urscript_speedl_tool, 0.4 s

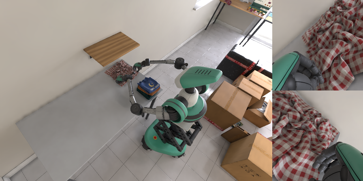R 136 1198 1167, -3 100 1, -82 -3 57, 20, tips 15 29 124, 21 64 125, 4 65 125, -12 65 122, -28 66 110. L -26 1197 970, -1 100 1, 73 1 -69, 0, tips 14 -59 115, 22 -49 120, 3 -53 123, -12 -61 122, -28 -63 109. Base. Camera 1225, 9 80 59, 99 -11 0

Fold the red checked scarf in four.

speedl(in_tool([0.010, 0.007, 0.000, 0.02, 0.00, -0.18]), a=5) # right
rq_move(174) # right
set_thumb([0.000, -0.010, 0.000]) # right
set_index([0.000, 0.013, 0.000]) # right
set_middle([0.000, 0.012, 0.000]) # right
set_ring([0.000, 0.011, 0.000]) # right
set_little([0.000, 0.010, 0.000]) # right
speedl(in_tool([-0.009, 0.018, -0.002, 0.00, 0.00, 0.08]), a=5) # left
rq_move(200) # left
set_thumb([0.000, 0.011, -0.001]) # left
set_index([-0.001, -0.009, 0.003]) # left
set_middle([0.002, -0.007, 0.001]) # left
set_ring([-0.001, -0.010, 0.001]) # left
set_little([0.000, -0.009, 0.002]) # left
set_base([0.000, 0.000, 0.000])
